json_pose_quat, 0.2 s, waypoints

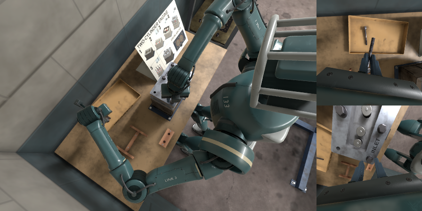R 306 92 238, 0 1 -100, -84 -55 -1, 30. L 564 318 178, 24 -16 -96, -33 -94 8, 8. Base. Camera 230 339 898, 17 -27 -95, -86 -52 -1
{"right": {"position": [0.306, 0.092, 0.238], "rotation": [0.007, -0.880, 0.476, 0.003], "gripper": 0.030}, "left": {"position": [0.564, 0.318, 0.178], "rotation": [0.061, 0.977, -0.159, 0.131], "gripper": 0.008}, "base": [0.000, 0.000, 0.000]}

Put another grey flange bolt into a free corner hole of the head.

{"right": {"position": [0.308, 0.084, 0.264], "rotation": [0.042, -0.935, 0.353, 0.002]}, "left": {"position": [0.538, 0.288, 0.200], "rotation": [0.093, 0.988, -0.070, 0.105], "gripper": 0.000}}
